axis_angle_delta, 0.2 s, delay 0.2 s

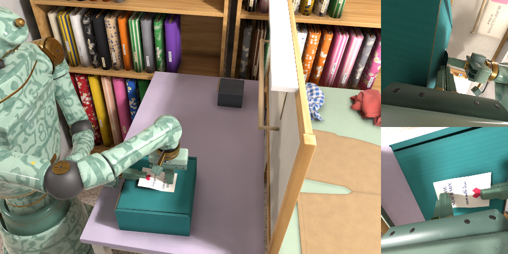R 601 -61 119, 1 -1 -100, -100 -7 0, 0. L 513 -64 122, 99 7 -14, 14 1 99, 0. Base. Camera 776 -724 944, -12 74 -66, 99 17 0

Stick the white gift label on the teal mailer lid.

right position: 0.0 -0.1 -0.2; rotation: 0.02 0.12 -0.99 0.5
left position: 0.1 0.0 0.0; rotation: 0.00 0.08 1.00 0.5; gripper: 0.7
base: 0.0 0.0 0.0
